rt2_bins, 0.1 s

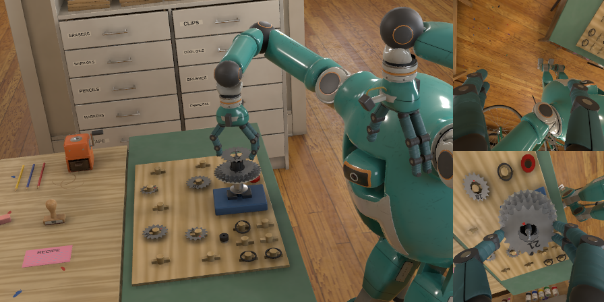R 340 -329 180, -2 2 -100, -76 65 2, 79, tips 0 -49 146, 12 47 147, -12 47 147. L 302 320 470, 0 0 -100, 0 -100 0, 126, tips 0 75 145, 12 -74 147, -12 -74 147. Base. Camera 1024 1226 1092, -34 -81 -47, -90 42 -7

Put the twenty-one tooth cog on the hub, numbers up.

0 128 128 125 128 128 128 126 128 128 128 128 128 128 128 128 128 128 128 128 128 128 128 0 128 128 128 128 128 128 128 128 128 128 128 128
